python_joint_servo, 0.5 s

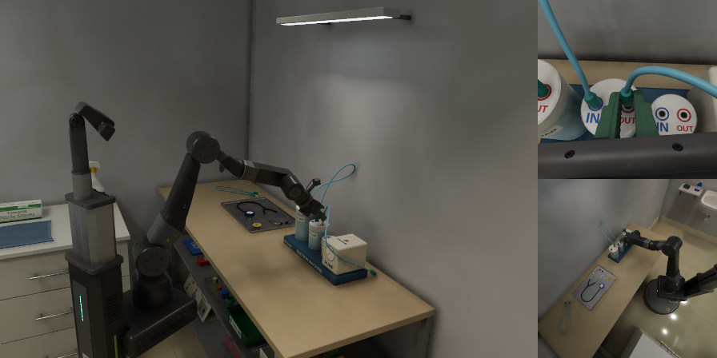R joints 30 33 72 16 28 -22, 637 -370 190, 69 -25 -68, -33 -94 1, 13. Torso joints 337. Base. Camera -789 -1113 833, 78 56 -29, 59 -81 4
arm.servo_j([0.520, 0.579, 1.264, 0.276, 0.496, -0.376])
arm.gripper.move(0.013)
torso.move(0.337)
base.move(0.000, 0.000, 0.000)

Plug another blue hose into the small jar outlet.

arm.servo_j([0.521, 0.605, 1.288, 0.304, 0.450, -0.409])
arm.gripper.move(0.000)
